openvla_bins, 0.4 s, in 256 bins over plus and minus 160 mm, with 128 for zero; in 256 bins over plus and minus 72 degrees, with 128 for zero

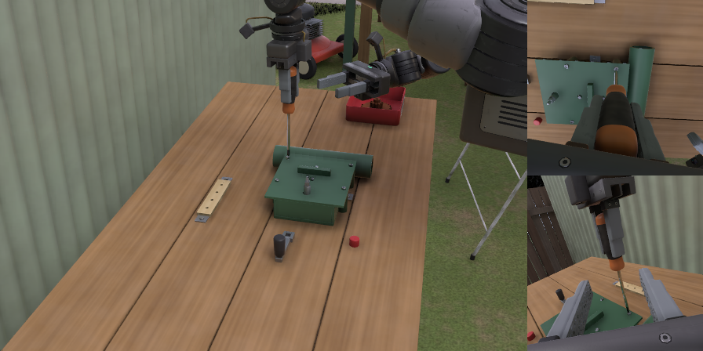R 147 -190 1411, -84 27 -47, -54 -41 74, 54. L 54 -170 1350, 5 88 47, 43 -44 79, 29. Base. Camera 721, -1 -87 -49

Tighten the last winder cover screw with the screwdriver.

128 128 128 128 128 128 125 128 128 129 127 54 86 1 128 128 128
